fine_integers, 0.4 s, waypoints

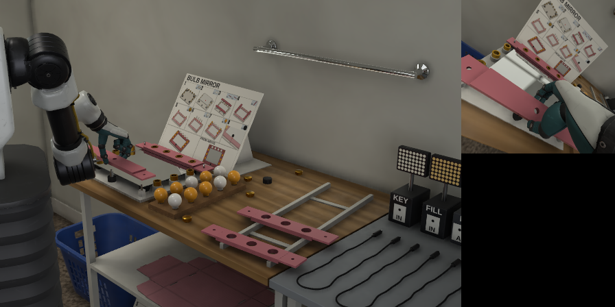R 505 -387 93, 0 0 -100, 38 -93 0, 43, tips 15 17 124, 24 76 125, 6 76 125, -10 42 56, -22 42 51. Base. Camera -1397 -113 779, 89 -31 -34, -33 -94 -1
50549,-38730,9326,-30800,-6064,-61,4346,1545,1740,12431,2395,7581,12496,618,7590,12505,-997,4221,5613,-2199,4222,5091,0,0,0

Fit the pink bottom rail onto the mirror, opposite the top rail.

50559,-38793,9351,-30793,-6066,-77,2898,2002,6045,10826,2169,5289,11898,542,5402,11712,-1046,4171,5675,-2166,4222,5079,-103,-15,119
